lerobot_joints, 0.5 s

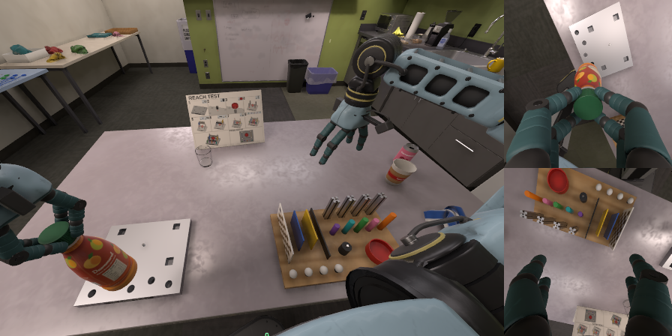R joints 12 103 4 112 -72 100 113, 373 -414 1115, 0 0 -100, 0 100 0, 112, tips 19 -66 131, 19 66 131, -19 66 131, -19 -66 131. L joints 109 55 -81 118 -68 106 26, 375 186 1147, -1 0 -100, 74 -67 -1, 16, tips 19 16 130, 19 -16 130, -19 -13 130, -19 12 130. Torso joints 722. Base. Camera 126 -36 1425, 64 -31 -71, -43 -90 0
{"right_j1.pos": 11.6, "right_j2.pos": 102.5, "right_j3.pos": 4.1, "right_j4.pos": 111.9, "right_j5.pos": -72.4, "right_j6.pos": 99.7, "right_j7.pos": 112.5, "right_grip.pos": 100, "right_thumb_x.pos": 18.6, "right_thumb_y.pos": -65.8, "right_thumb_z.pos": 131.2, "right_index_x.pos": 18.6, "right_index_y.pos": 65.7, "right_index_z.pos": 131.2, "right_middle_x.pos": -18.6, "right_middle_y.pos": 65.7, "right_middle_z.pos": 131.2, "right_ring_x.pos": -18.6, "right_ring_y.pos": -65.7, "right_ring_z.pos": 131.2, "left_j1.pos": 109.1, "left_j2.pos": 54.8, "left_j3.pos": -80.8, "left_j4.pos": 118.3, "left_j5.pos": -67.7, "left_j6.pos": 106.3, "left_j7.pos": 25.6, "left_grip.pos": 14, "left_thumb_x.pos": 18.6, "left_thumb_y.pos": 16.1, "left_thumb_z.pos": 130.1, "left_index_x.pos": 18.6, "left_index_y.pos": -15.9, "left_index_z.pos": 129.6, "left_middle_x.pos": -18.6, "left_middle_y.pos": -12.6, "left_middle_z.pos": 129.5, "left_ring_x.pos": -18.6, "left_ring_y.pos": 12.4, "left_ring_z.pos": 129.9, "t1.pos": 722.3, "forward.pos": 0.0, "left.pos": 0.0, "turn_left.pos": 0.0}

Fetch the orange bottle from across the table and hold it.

{"right_j1.pos": 11.7, "right_j2.pos": 102.5, "right_j3.pos": 3.9, "right_j4.pos": 111.9, "right_j5.pos": -72.5, "right_j6.pos": 99.8, "right_j7.pos": 112.5, "right_grip.pos": 100, "right_thumb_x.pos": 18.6, "right_thumb_y.pos": -65.8, "right_thumb_z.pos": 131.2, "right_index_x.pos": 18.6, "right_index_y.pos": 65.7, "right_index_z.pos": 131.2, "right_middle_x.pos": -18.6, "right_middle_y.pos": 65.7, "right_middle_z.pos": 131.2, "right_ring_x.pos": -18.6, "right_ring_y.pos": -65.7, "right_ring_z.pos": 131.2, "left_j1.pos": 109.3, "left_j2.pos": 54.7, "left_j3.pos": -80.7, "left_j4.pos": 118.2, "left_j5.pos": -67.5, "left_j6.pos": 106.5, "left_j7.pos": 25.7, "left_grip.pos": 0, "left_thumb_x.pos": 17.4, "left_thumb_y.pos": -8.8, "left_thumb_z.pos": 117.2, "left_index_x.pos": 23.6, "left_index_y.pos": 21.1, "left_index_z.pos": 104.6, "left_middle_x.pos": -13.6, "left_middle_y.pos": 14.5, "left_middle_z.pos": 113.5, "left_ring_x.pos": -13.6, "left_ring_y.pos": -16.6, "left_ring_z.pos": 111.9, "t1.pos": 722.5, "forward.pos": 23.7, "left.pos": 29.6, "turn_left.pos": -1.0}
